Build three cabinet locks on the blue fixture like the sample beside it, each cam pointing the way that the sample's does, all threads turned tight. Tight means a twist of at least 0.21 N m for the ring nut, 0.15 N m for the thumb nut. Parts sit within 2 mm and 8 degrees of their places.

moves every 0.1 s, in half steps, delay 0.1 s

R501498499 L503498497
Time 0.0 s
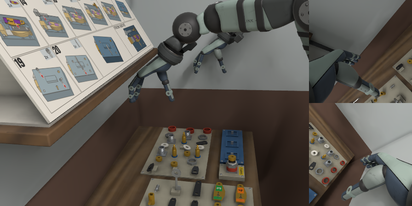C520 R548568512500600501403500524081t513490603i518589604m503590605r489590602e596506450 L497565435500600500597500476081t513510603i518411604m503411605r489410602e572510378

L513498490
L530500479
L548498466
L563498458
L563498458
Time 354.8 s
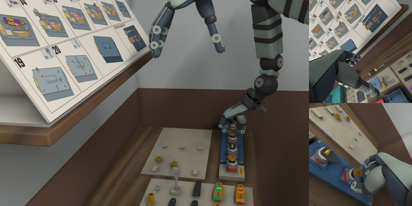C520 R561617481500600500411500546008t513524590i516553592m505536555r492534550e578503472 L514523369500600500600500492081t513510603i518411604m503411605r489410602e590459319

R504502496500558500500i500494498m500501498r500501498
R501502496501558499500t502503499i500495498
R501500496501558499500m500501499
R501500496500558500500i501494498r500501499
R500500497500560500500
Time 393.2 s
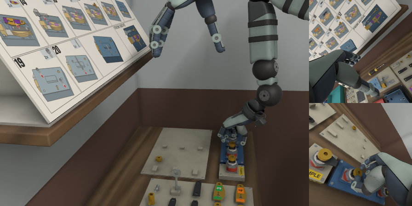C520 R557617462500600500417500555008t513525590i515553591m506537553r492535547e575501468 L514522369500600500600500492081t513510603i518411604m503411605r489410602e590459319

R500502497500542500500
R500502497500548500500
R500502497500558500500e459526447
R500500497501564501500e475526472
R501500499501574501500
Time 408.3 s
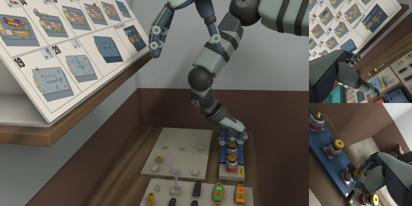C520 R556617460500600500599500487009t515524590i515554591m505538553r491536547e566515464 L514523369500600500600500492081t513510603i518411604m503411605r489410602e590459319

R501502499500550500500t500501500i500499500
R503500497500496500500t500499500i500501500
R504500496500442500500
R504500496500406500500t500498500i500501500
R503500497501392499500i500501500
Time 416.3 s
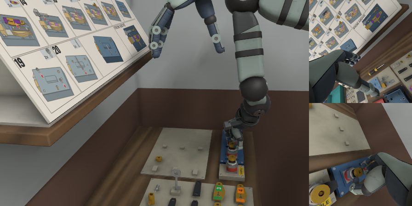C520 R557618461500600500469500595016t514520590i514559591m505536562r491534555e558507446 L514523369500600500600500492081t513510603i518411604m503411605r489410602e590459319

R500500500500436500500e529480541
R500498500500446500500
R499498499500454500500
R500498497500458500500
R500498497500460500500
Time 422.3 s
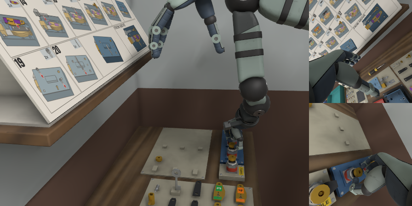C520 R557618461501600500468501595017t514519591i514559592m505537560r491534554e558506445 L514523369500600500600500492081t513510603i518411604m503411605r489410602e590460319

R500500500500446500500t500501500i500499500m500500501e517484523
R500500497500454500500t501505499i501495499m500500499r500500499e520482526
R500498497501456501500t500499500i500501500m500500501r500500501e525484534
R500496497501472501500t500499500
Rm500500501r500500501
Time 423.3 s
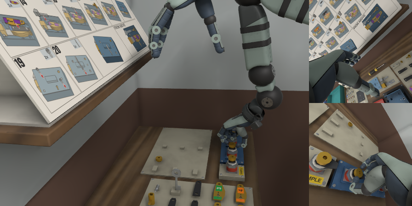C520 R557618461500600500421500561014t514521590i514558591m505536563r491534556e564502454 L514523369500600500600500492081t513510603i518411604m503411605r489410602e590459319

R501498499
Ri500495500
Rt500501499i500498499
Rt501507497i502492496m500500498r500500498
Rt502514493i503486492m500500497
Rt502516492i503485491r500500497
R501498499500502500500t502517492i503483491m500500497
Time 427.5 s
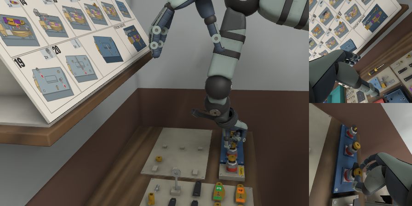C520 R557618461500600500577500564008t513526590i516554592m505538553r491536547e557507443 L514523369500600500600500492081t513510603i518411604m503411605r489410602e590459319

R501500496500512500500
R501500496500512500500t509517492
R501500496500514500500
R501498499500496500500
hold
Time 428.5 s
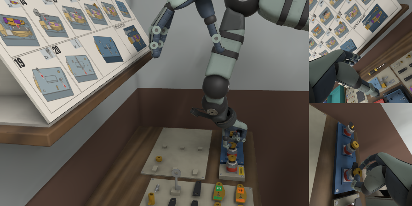C520 R557618460500600500582500558008t515526590i516554592m505538553r491536547e557507444 L514523369500600500600500492081t513510603i518411604m503411605r489410602e590459319

R501500499500518500500
R501500499500508500500
hold
hold
Rt504509496i500491496
Rt499500500i500499500
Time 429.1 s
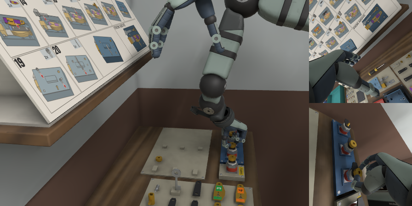C520 R557618460500600500587500549008t514525591i516554592m505538553r491536547e558508446 L514523369500600500600500492081t513510603i518411604m503411605r489410602e590459319

Rt500499500i500501500
hold
Rt501499500i500502500
Rt501498500
Rt500494501i500505500
Ri500504500
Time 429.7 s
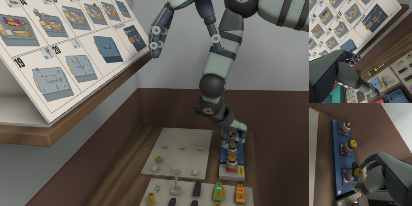C520 R557618460500600500587500549011t514524590i516556592m505538553r491536547e558508446 L514523369500600500600500492081t513510603i518411604m503411605r489410602e590459319

Rt500497500i499503500m500499503r500499502
Rm500499506r500499504
R501490499t500500499i498501499m500498506r500499504
R499472499m500500505r500499505
R477464500500488500500m500500504r500499504
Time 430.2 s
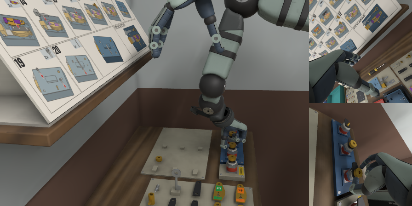C520 R557617460500600500587500548017t514519591i515560592m505536558r491535550e558507446 L514523369500600500600500492081t513510603i518411604m503411605r489410602e590459319

R443470502500466500500m500501503r500499504
R417480504500452500500
R405490504500450500500m500500501
R402500504500450500500m500500501
R405506506501450501500
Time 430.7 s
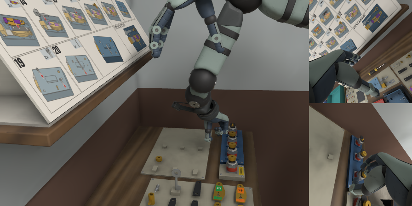C520 R540611461500600500569500573018t514519590i514560591m505537562r491533555e555505435 L514523369500600500600500492081t513510603i518411604m503411605r489410602e590459319

R405510506501448501500
R407516508501448501500
R408522506500450500500
R411530506499450501500
R421536505500450503500
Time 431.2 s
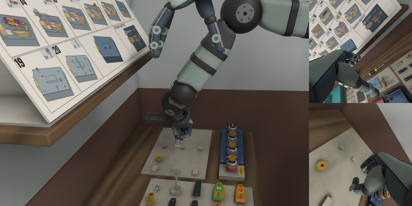C520 R513615463501600500527500596018t514519590i514560591m505536562r491533555e551516424 L514523369500600500600500492081t513510603i518411604m503411605r489410602e590459319

R438538505501450501500
R460528503501460501500
R484512501
R500500500499496501500
hold
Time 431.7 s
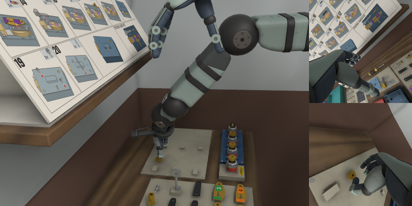C520 R498623464500600501490500599018t514519590i514560591m505536562r491533555e549526422 L514523369500600500600500492081t513510603i518411604m503411605r489410602e590459319

hold
R503512497
R503524494
R503524494
R503514497t500502500i500499500
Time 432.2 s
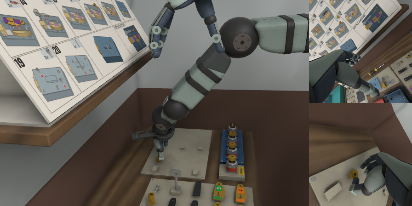C520 R498626463500600500489500599018t514519590i514560591m505536562r491533555e549528423 L514523369500600500600500492081t513510603i518411604m503411605r489410602e590459319

R504506499t501505500i501496500
R503500500
Ri500496500
Ri500496500
Rt500501500i500496500
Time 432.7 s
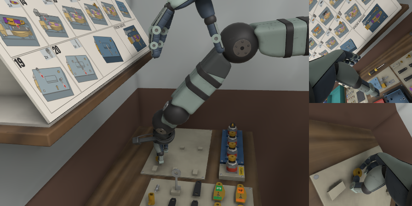C520 R498628463500600500489500599011t515523590i514556591m505536562r491533555e549531423 L514523369500600500600500492081t513510603i518411604m503411605r489410602e590459319

Rt500502500i500496500
Rt500498500i500499500
Rt500501499i500498499m500500499r500500499
Rt500504498i501496498m500500497r500500497
R501496499t500506498i501495498
R501486499t501506498i501494498m500500497
R504470499501496501500t501506498m500500497r500500498
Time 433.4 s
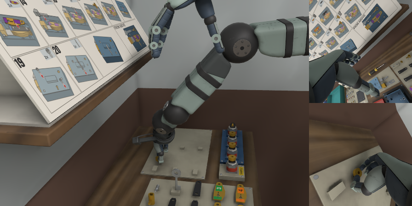C520 R498628463500600500489500599009t514524590i515553591m505537561r491533554e549531423 L514523369500600500600500492081t513510603i518411604m503411605r489410602e590459319

R517446506501482501500i501494498r500500498
R534430514500468500500t500507498m500500497r500500498
R558434527499458499500r500500498
R579446537499452499500e528406531
R592458544500450500500i501493497m500500498r500501498
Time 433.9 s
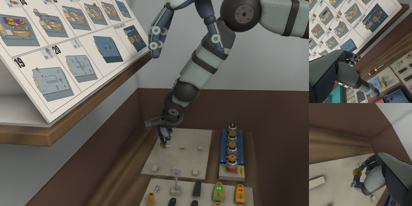C520 R505614467500600500469500595008t514525590i515553592m505537556r491533550e552510426 L514523369500600500600500492081t513510603i518411604m503411605r489410602e590459319

R596470549500450500500
R599480549500452500500
R600484550500452500500t501506497m500501498r500501499
R597490550500450500500
R599494552500450500500
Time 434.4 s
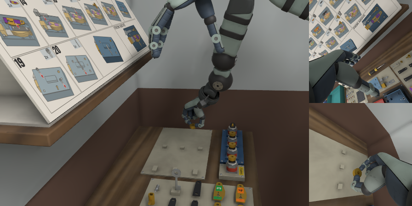C520 R531607481500600500430500571008t514525591i515553592m505537554r491535548e562494442 L514523369500600500600500492081t513510603i518411604m503411605r489410602e590459319

R600500550499450499500
R599506549499448499500r500501499
R594514547500448500500
R587520543501452501500
R561530530501460501500
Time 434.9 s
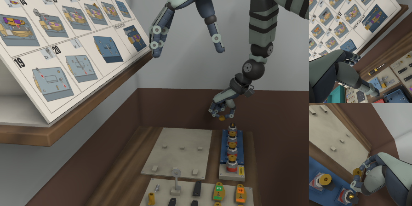C520 R557608496500600500405500532009t515524590i515553592m505538553r491536547e580497470 L514522369500600500600500492081t513510603i518411604m503411605r489410602e590459319

R531534514500472500500
R511522503500486500500
hold
hold
hold
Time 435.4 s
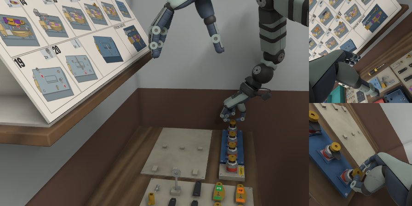C520 R566614500500600500401500510009t515524590i515553592m505538553r491536547e587506480 L514523369500600500600500492081t513510603i518411604m503411605r489410602e590459319

R501498499
R501500501493500499500
R501500501486500497500
R501502501489500497500
R501506499
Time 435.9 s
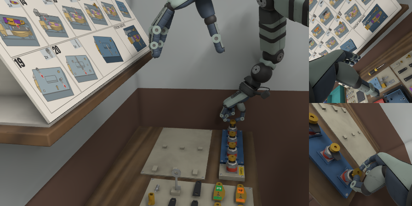C520 R566614500501600495401501510009t515524590i515553592m505538553r491536547e588507480 L514523369500600500600500492081t513510603i518411604m503411605r489410602e590459319

R501498499
R501496499
R501498499501500501500
hold
hold
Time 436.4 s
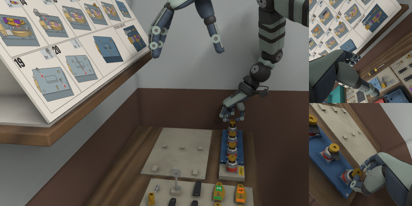C520 R566615501501600493401502510009t515524590i515553592m505538553r491536547e588507480 L514523369500600500600500492081t513510603i518411604m503411605r489410602e590459319

hold
hold
R500496497
R501494499
R501494499500500497500
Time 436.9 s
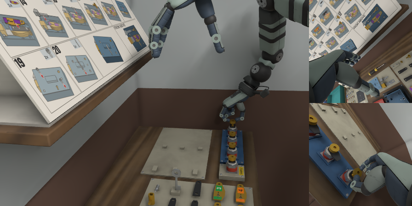C520 R566614500501600493401502510009t515524590i515553592m505538553r491536547e588507480 L514523369500600500600500492081t513510603i518411604m503411605r489410602e590459319

R503496497501500493500
R503502497
R501506499
R501508499
R501510499
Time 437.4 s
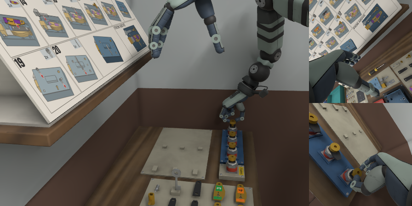C520 R566615501504600494401505510009t515524590i515553592m505538553r491536547e587507479 L514523369500600500600500492081t513510603i518411604m503411605r489410602e590459319

hold
R501498499
R503498497
hold
hold
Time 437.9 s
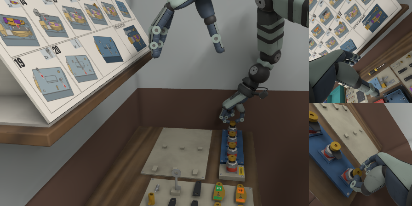C520 R566616501504600494401505510009t515524590i515553592m505538553r491536547e587507480 L514523369500600500600500492081t513510603i518411604m503411605r489410602e590459319

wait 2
R503498497501540499500t500506498i501494497
R504500499501582499500t500503500i500497499
R506500497500596500500t500501500i500499500
R506500497500596500500
R506500497500592500500i500499500
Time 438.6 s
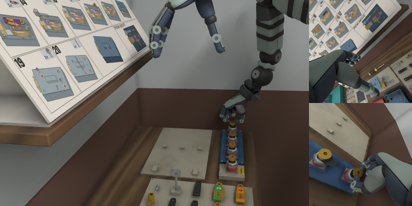C520 R566616501502600492416505555009t514524590i515553592m505538553r491536547e584503476 L514522369500600500600500492081t513510603i518411604m503411605r489410602e590459319

R504500496501588499500
R504500496501586499500
R504498496501588499500
R504500496500592500500t501501500
R503500494501596501500
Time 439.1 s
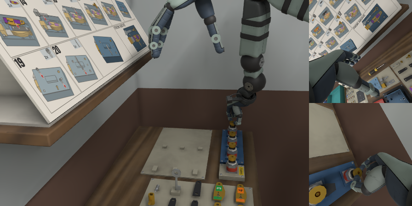C520 R567616500496600493485506599009t514524590i515554592m505538553r491536547e573499465 L514523369500600500600500492081t513510603i518411604m503411605r489410602e590459319

R501498496501598499500i500498500
R501500496501598499500i500498499
R500500494501598499500i500497499
R500500494500598500500
R500500494500598500500t501502499
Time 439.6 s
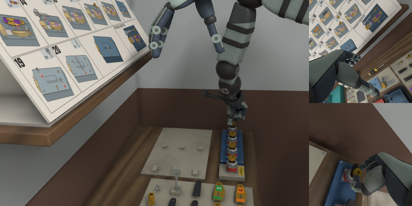C520 R567616499493600500569505572009t515524590i515553592m505538553r491536547e568504461 L514523369500600500600500492081t513510603i518411604m503411605r489410602e590459319

R501500496500598500500
R499500496500598500500
R499498496500598500500
R500498497500578500500t501498500i500501499
R501498499500540500500t500494500i499506499m500499502r500499502
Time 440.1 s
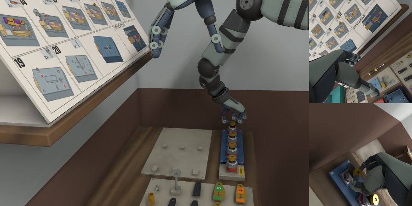C520 R566616499495600506599506488009t515524590i515553592m505538553r491536547e571513469 L514523369500600500600500492081t513510603i518411604m503411605r489410602e590459319

Rt499493500i499507499m500500505r500499504
Rm500500505r500499504
R503498497500500500500t499499500i500502500m500500505r500499505
Rm500500505r500499504
Rr500499504
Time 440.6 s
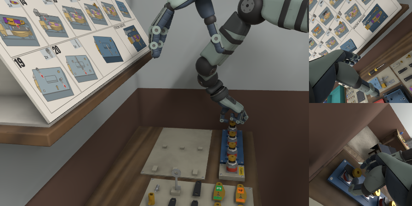C520 R566616499496600507595505471019t514517590i514560591m505537558r491535551e573515471 L514523369500600500600500492081t513510603i518411604m503411605r489410602e590459319

Rt500501500m500500503
hold
hold
hold
R503498500493500496500
R503498503487492493500
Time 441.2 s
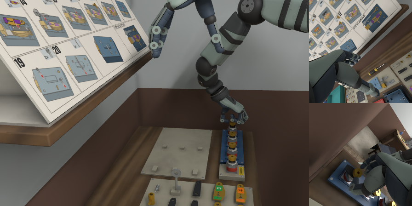C520 R566617499496600507595505471017t514519590i514560591m505537562r491534555e573515471 L514523369500600500600500492081t513510603i518411604m503411605r489410602e590459319

R501500501492458494500
R501498499497420497500
R504496496500402500500
R506496497500400500500
R504498499500400500500e481466457
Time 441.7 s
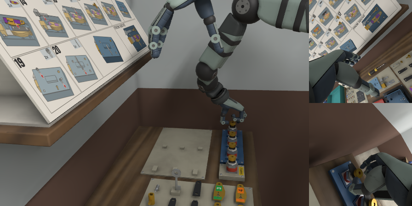C520 R566617500500600500599500511017t514519590i514560591m505537562r491534555e567512464 L514523369500600500600500492081t513510603i518411604m503411605r489410602e590459319

R503498500500400500500
R501498501499400501500
R501498501499400501500
R500498500501400501500
R500498500501402501500
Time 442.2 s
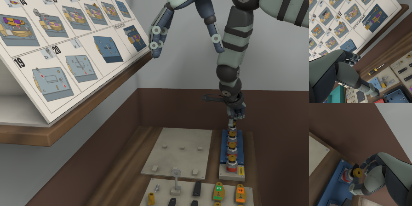C520 R567617500500600499541501591017t514519590i514560591m505537562r491534555e564504456 L514523369500600500600500492081t513510603i518411604m503411605r489410602e590460319

R500498500501408501500
R501498501499414501500
R501498501499418501500e536494546
R500498500500422500500
R497498500501422501500
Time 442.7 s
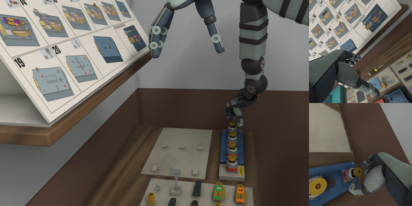C520 R567617500500600499459501591017t514519590i514560591m505537562r491534555e570501463 L514522369500600500600500492081t513510603i518411604m503411605r489410602e590459319

R497498500500418503500
R499496499499414501500
R499496499499428501500t500501500
R499498499500450503500t500506499i501495499m500500499r500500499
R500498497501462501500t500502500i500498500m500499500r500500501
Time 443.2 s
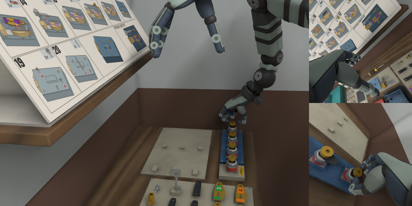C520 R566616501500600500411500545017t514519590i514560591m505537562r491534555e580507475 L514523369500600500600500492081t513510603i518411604m503411605r489410602e590459319

R501498496500466500500t500505499i500496499r500500499
R500498497500466500500t500497501i500501501m500500501r500500501
R501500499500468500500t499500500i500498500
R501500499500478500500t500505499i501494499m500500498r500500499
Rt500501500i500499500m499500500r501500500
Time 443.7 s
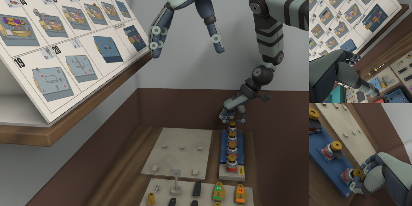C520 R566616500500600501401500511012t514522590i515557591m505536562r491534555e582511478 L514523369500600500600500492081t513510603i518411604m503411605r489410602e590459319

Rt501503501i500501501m500500501r501500500
Rt501503499i501496499m500501500
Rt501511496i502489495m500500498r499500498
Rt502516492i503484491
R501498499500532500500t501514493i502486492m500500497r499500497
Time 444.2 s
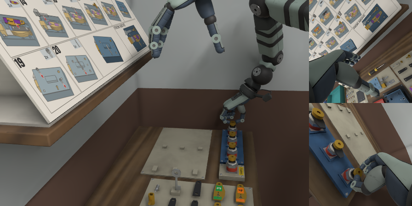C520 R566616500500600500400500504008t514525590i515554591m505537561r492534555e583511478 L514523369500600500600500492081t513510603i518411604m503411605r489410602e590459319

R503500497500576500500t502515493
R503500497500592500500t502514494i503486494m500500497r500500498
R503500497500588500500t502513494i503487494r500500498
R503502497500584500500t502512494m500500497r500500498
R504502496500580500500t502511495i500489495r500500498
